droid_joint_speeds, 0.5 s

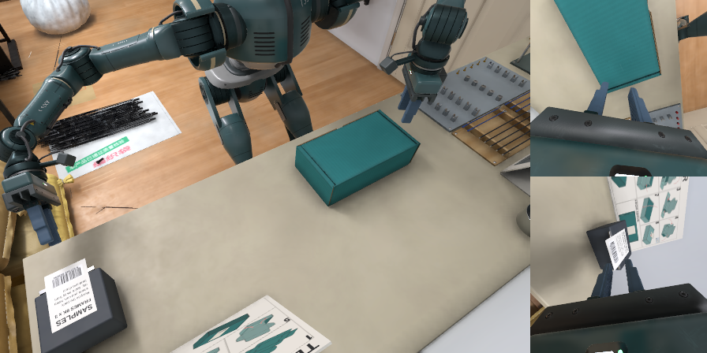R joints 114 119 -107 87 -56 40 -141, 371 -682 117, 91 -1 -40, 40 0 91, 24. L joints 123 27 -114 90 -61 83 -70, 481 120 161, 0 0 -100, -82 57 0, 36. Torso joints 192. Base. Camera 819 -449 666, -53 29 -80, 50 87 -1

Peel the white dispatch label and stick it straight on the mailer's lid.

[0.45, 0.07, -0.43, -0.12, 0.29, -0.12, -0.48, 0.78, 0.00, 0.00, 0.00, 0.00, 0.00, 0.00, 0.00, 0.67, 0.000, 0.000, 0.000, 0.000]
